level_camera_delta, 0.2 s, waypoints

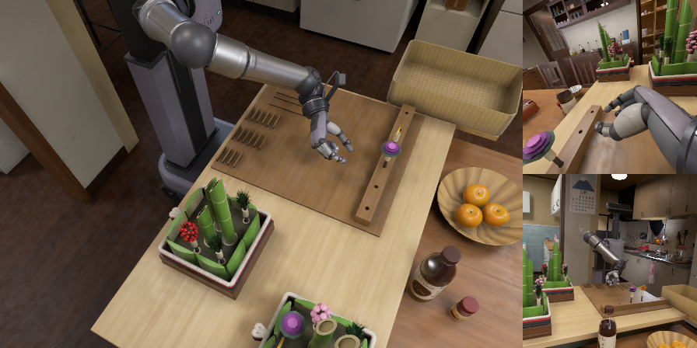R 164 740 550, 74 47 -47, -54 0 -84, 13, tips 13 22 104, 13 57 105, 5 37 62, -8 34 55. Base. Camera 851, -4 83 56, 100 4 0

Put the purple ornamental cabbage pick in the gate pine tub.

R558514525500499500501t500500500i500500500m500500500r500500500 B500500500
